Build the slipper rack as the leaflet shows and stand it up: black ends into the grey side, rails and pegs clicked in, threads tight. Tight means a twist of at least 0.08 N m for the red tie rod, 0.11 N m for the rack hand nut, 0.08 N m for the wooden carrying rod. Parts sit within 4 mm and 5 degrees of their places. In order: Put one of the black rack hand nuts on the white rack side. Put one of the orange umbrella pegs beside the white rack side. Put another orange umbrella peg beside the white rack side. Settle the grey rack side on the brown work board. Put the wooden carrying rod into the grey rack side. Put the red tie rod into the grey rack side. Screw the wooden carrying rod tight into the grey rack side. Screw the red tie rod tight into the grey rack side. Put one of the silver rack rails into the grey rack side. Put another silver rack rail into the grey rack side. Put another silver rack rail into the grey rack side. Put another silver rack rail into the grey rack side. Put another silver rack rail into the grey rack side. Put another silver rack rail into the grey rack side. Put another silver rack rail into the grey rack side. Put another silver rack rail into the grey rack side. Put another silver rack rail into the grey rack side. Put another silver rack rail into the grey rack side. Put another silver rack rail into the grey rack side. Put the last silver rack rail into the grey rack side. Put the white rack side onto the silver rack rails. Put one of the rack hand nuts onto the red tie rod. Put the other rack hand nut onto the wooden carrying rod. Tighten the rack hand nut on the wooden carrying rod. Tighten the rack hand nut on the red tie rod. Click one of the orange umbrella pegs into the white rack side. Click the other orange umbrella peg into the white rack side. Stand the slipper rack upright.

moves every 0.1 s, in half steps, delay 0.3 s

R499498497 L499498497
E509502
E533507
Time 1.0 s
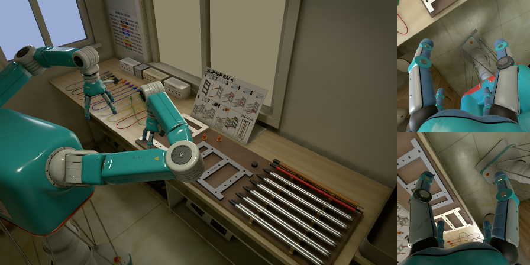C537 R460664454501600500410501544126t500427623i572500623m500572623r428500623e489630390 L397647491500600500590499456126t500573623i573500623m500427623r427500623e330606517

E565513
E598519
E621524
E632526
E627526
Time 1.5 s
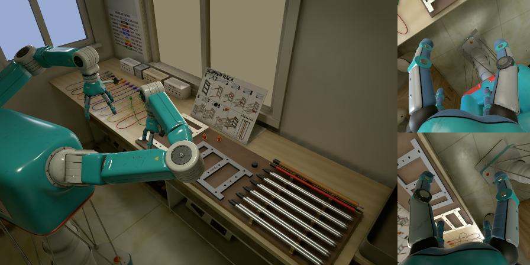C537 R460664453501600500410501544126t500427623i572500623m500572623r428500623e489630390 L397647490500600499590499456126t500573623i573500623m500427623r427500623e330606517

E608522
E576515
hold
hold
hold
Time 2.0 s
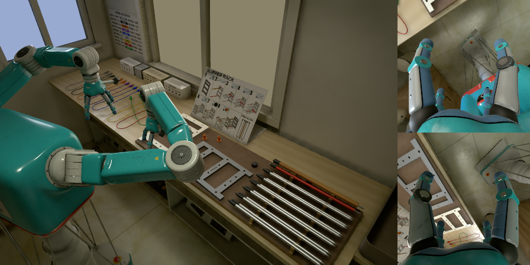C537 R460664453501600500410501544126t500427623i572500623m500572623r428500623e489630390 L397647490500600499590499456126t500573623i573500623m500427623r427500623e330606517

hold
hold
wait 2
B500500499
B500500495
B500500489
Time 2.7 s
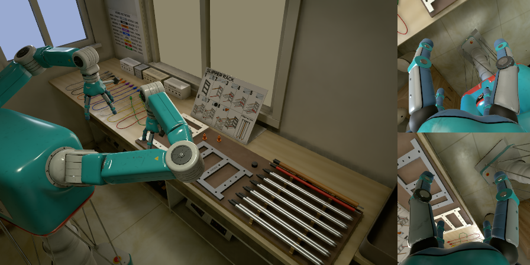C537 R460664453501600500410501544126t500427623i572500623m500572623r428500623e489630390 L397647490500600499590499456126t500573623i573500623m500427623r427500623e330606517

B501500481
R499496496 L499496496 B501499475
B501498470
B501497464
B501496460
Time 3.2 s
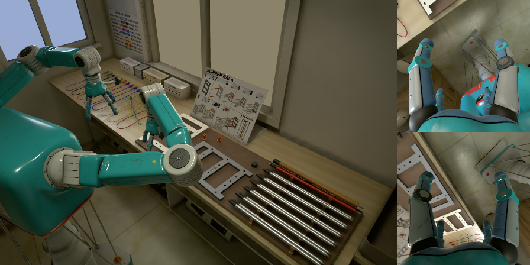C537 R460664450501600500412501547126t500427623i572500623m500572623r428500623e487630386 L399647489500600499588499453126t500573623i573500623m500427623r427500623e332606518

B501495455
R499498498 B502493451
R501498497 L501498497 B502492447
B502490445
B501488442
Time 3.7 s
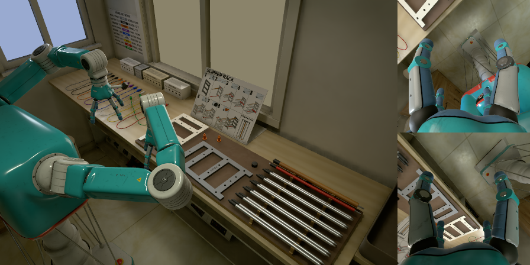C537 R462664433501600500420501560126t500427623i572500623m500572623r428500623e480630368 L408647481500600499580499440126t500573623i573500623m500427623r427500623e345606520

B501486437
B501484433
B502482432
L500498500 B502480427
R499498499 B503477427
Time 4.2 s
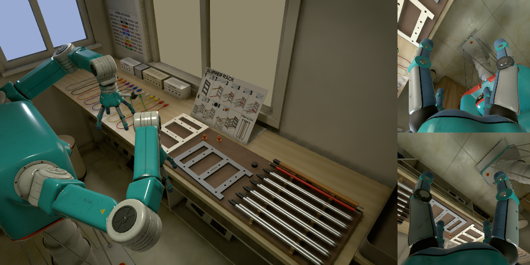C537 R461664407501600500437501577126t500427623i572500623m500572623r428500623e463630340 L420647467500600499563499422126t500573623i573500623m500427623r427500623e368606520

R498498499 B503475424
B505471423
B506469425
B508467424
B509464433
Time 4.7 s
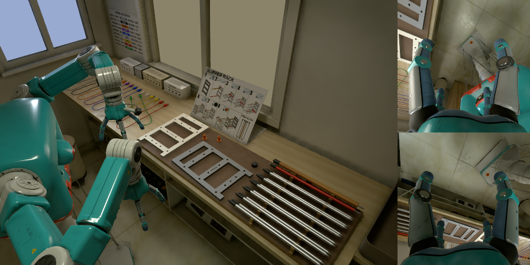C537 R450664377501600500462500592126t500427623i572500623m500572623r428500623e433630312 L428647446500600499538499407126t500573623i573500623m500427623r427500623e394606512

L502498501 B508462436
B508460438
B508457440
B508454442
B507453443
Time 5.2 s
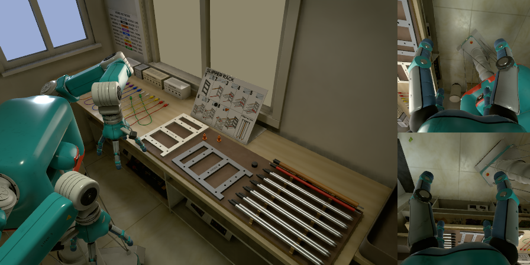C537 R430664348501600499495501600126t500427623i572500623m500572623r428500623e392630293 L433647421500600499504499400126t500573623i573500623m500427623r427500623e422606494

B506450446
B505448449
B505446453
R500498498 B504444457
B503442460
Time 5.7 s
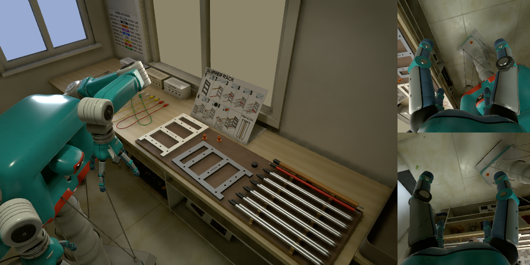C537 R408664330501600499524501597126t500427623i572500623m500572623r428500623e355630288 L431647399500600499476499403126t500573623i573500623m500427623r427500623e442606472

B503440466
B503438471
R502498499 B502436476
B501435480
B500433486
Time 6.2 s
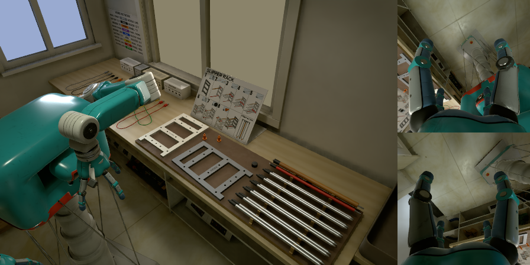C537 R388664320500600499545501589126t500427623i572500623m500572623r428500623e326630292 L426647382500600500454499411126t500573623i573500623m500427623r427500623e453606450

B500432493
B499431498
B498430504
R499498503 B497429506
B496429506
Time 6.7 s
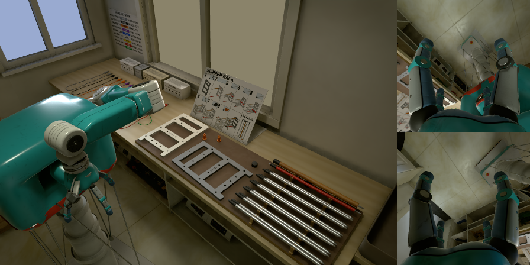C537 R376664316500600499557501582126t500427623i572500623m500572623r428500623e310630297 L423647373499600500443499418126t500573623i573500623m500427623r427500623e459606436

B499429506
B506430501
B517430512
B526430518
B535431520
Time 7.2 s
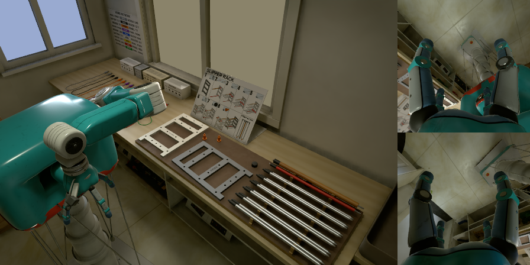C537 R375664315500600499558501581126t500427623i572500623m500572623r428500623e309630298 L423647371500600499441499419126t500573623i573500623m500427623r427500623e460606433

B542432521
R500496500 B548433521
B554434521
B559435521
B562436521
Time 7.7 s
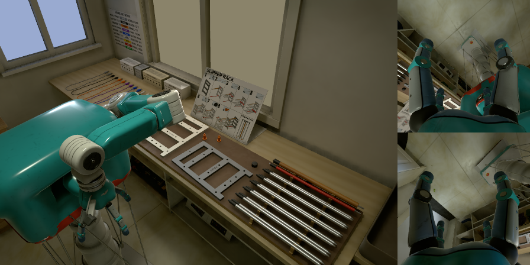C537 R391664302500600499559501581126t500427623i572500623m500572623r428500623e321630288 L439647357500600500440499420126t500573623i573500623m500427623r427500623e475606420

R498498501 B564437522
L499498503 B563438522
B562440522
B559441522
B555441522
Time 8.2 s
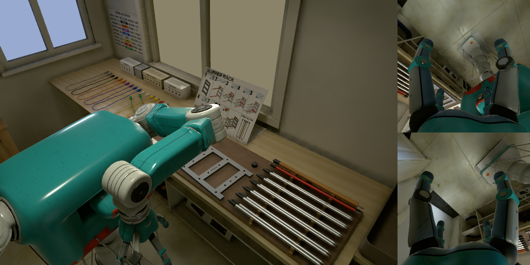C537 R420664281500600499560501580126t500427623i572500623m500572623r428500623e349630267 L468647336499600500440499420126t500573623i573500623m500427623r427500623e503606399

B549442522
B542443522
B535443523
B526444523
B516444523
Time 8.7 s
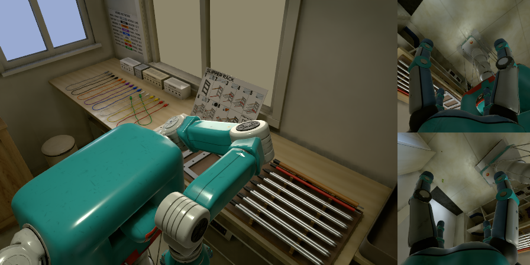C537 R445664262500600499560501580126t500427623i572500623m500572623r428500623e375630248 L493647317499600500440499420126t500573623i573500623m500427623r427500623e530606380

B506444523
R496496505 B500444526
L497496504 B498445528
B498446526
B498446529
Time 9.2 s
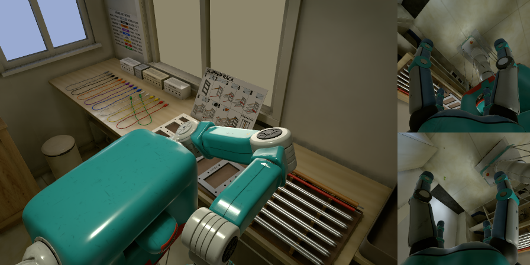C537 R456664255500600499559501581126t500427623i572500623m500572623r428500623e387630239 L503647311499600500441499419126t500573623i573500623m500427623r427500623e541606372

B500447542
B500448545
B502449558
R501498502 L501498502 B502451565
R503498501 B504452576
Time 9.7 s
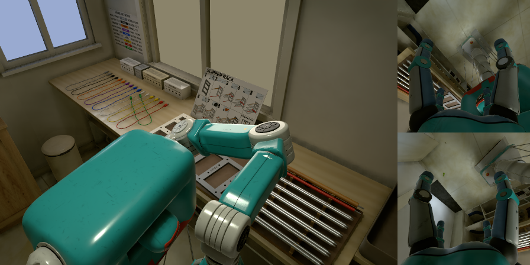C537 R465664255500600499553501585126t500427623i572500623m500572623r428500623e397631234 L508647314499600500447499415126t500573623i573500623m500427623r427500623e542606377

B504454581
B505456588
L500496502 B506459592
B508462597
R502498502 B508464603
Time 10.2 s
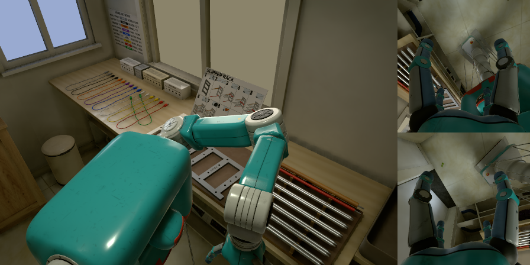C537 R489664259500600499536500593126t500427623i572500623m500572623r428500623e425631225 L520647324500600500464499407126t500573623i573500623m500427623r427500623e541606391

B509467607
R500498502500498500500 B510470606
B511473607
L500498500500498500500 B512476610
B512479610
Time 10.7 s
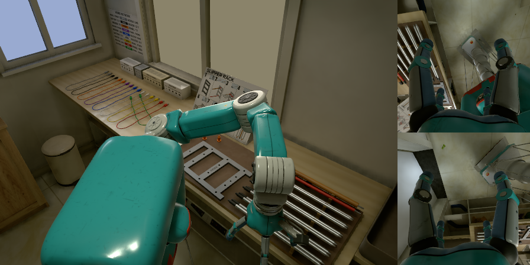C537 R522664271500600499509501600126t500427623i572500623m500572623r428500623e469631221 L534647343500600499490499400126t500573623i573500623m500427623r427500623e536606413

B513482609
L497498501 B513485604
B514488600
B514491595
B514494590
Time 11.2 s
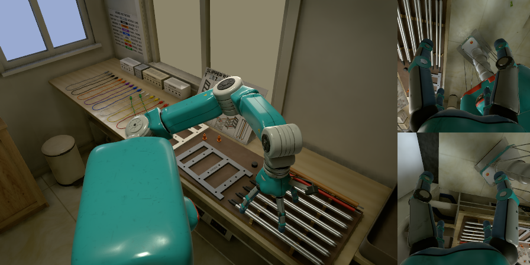C537 R554664296501600500476500597126t500427623i572500623m500572623r428500623e519631232 L543647368500600499523499403126t500573623i573500623m500427623r427500623e523606435

B515497584
B515499577
L500498500 B514501570
B513504563
R496496499 B512506554
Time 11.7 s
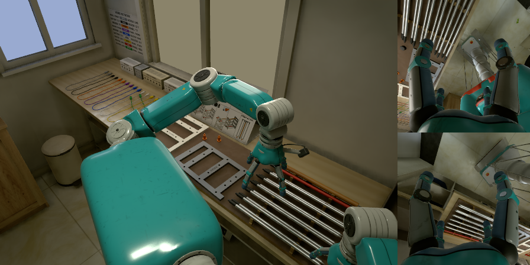C537 R577664328501600500448500586126t500427623i572500623m500572623r428500623e563631256 L545647394500600499551499414126t500573623i573500623m500427623r427500623e506606452

L500498500500502500500 B511507545
R499498498500502500500 B509509535
B507511526
B505512519
R498496497 B504513512
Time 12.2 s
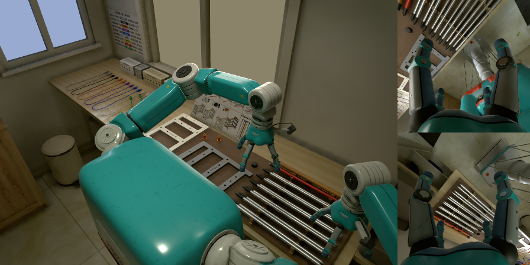C537 R588664356501600500431501572126t500427623i572500623m500572623r428500623e592631284 L543647413500600499568499427126t500573623i573500623m500427623r427500623e491606461

R498496494 L498496494 B502514509
hold
hold
hold
hold
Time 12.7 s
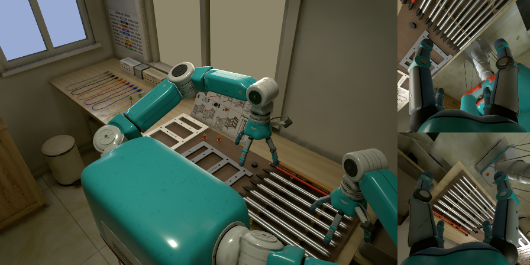C537 R591664364501600500428501569126t500427623i572500623m500572623r428500623e600631294 L543647418500600499572499431126t500573623i573500623m500427623r427500623e487606464

hold
hold
Rt500504500i496500500m500496500r504500500 L502518518500494500500t500496500i496500500m500504500r504500500 B500500500
Rt500512500i488500500m500488500r512500500 L509542542500486500500t500488500i488500500m500512500r512500500
L515560562502480499500t500488500i488500500m500512500r512500500
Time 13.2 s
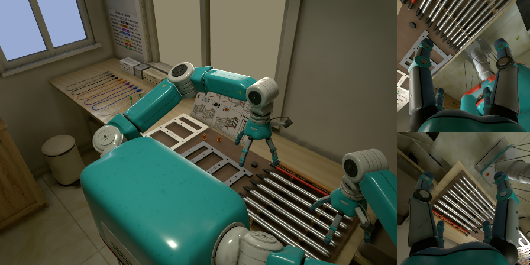C537 R591664363501600500428500569126t500427623i572500623m500572623r428500623e600631294 L542647418500600499572499431126t500573623i573500623m500427623r427500623e487606463

Rt500510499i489500499m500489499r511500499 L516572571501476497500t500490500i489500500m500511500r511500500
Rt500507499i490500499m500490499r510500499 L518580577501474497500t500493500i489500500m500511500r511500500
Rt500506500i489500500m500489500r511500500 L519582581502474499500t500495500i489500500m500511500r511500500
Rt500505500i488500500m500488500r512500500 L519582581502474499500t500495500i489500500m500511500r511500500
Rt500506500i487500500m500487500r513500500 L519582581501474497500t500495500i489500500m500511500r511500500
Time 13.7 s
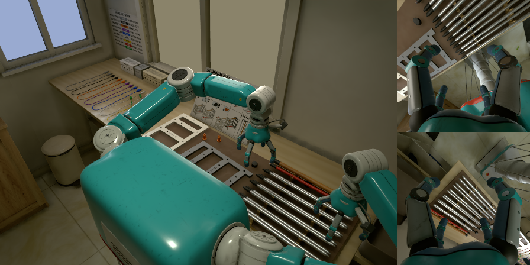C537 R591664363501600500428500569105t500440623i559500623m500559623r441500623e600631294 L546662432501600500583499444105t500560623i559500623m500441623r441500623e485613470

Rt500507500i488500500m500488500r512500500 L519582581501474497500t500493500i489500500m500511500r511500500
Rt500508500i488500500m500488500r512500500 L519582581501474497500t500492500i489500500m500511500r511500500
Rt500509500i488500500m500488500r512500500 L517582580502474499500t500491500i488500500m500512500r512500500
Rt500509500i488500500m500488500r512500500 L519584581502472499500t500491500i488500500m500512500r512500500
Rt500510500i489500500m500489500r511500500 L520580580502474496500t500491500i489500500m500511500r511500500
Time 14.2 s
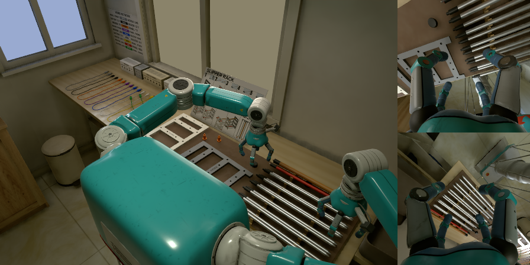C537 R591664363501600500428501569079t500450623i542500623m500542623r458500623e600631294 L552686456503600500594498466081t500551624i544500624m500456624r456500624e482627478

Rt500512500i495500500m500495500r505500500 L517580580502474496500t500488500i494500500m500506500r506500500
Rt500512500i496500500m500496500r504500500 L515572569501476497500t500488500i495500500m500505500r505500500
Rt500506500 L515558558501482497500t500497499i494500498m500506498r506500498
Rt500506498i487500496m500487496r513500496 L510538539502488499500t500488496i481500493m500519493r519500493
Rt500503500i499500500m500499500r501500500 L506520523502492499500t500496499i495500499m500505499r505500499
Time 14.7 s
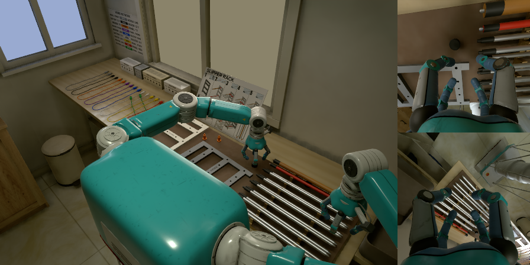C537 R591664363501600500428501569050t500465623i529500623m500529623r471500623e600631294 L557709478504600502600496491052t500536624i530500624m500470624r470500624e483642478

Rt500507498i491500497m500491497r509500497 L501508509t500486496i486500494m500514494r514500494
Rt500516494i482500491m500482491r518500491 Lt500501502i510500503m500490503r490500503
Rt500501500i501500500m500501500r499500500
Rt500496502i509500503m500509503r491500503
hold
